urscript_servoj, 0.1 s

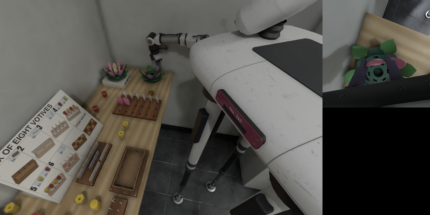R joints 19 104 -106 70 100 -88 134, 854 116 102, 3 -21 -98, -100 -7 -1, 41. Torso joints 657. Base. Camera -153 407 768, 65 -20 -74, -30 -95 0
servoj([0.3257, 1.8231, -1.8478, 1.2228, 1.7490, -1.5437, 2.3459])
rq_move(161)
set_torso([0.657])
set_base([0.000, 0.000, 0.0000])

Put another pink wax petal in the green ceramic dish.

servoj([0.3182, 1.7950, -1.8604, 1.1990, 1.7308, -1.5323, 2.3784])
rq_move(165)
set_base([0.000, 0.000, 0.0001])
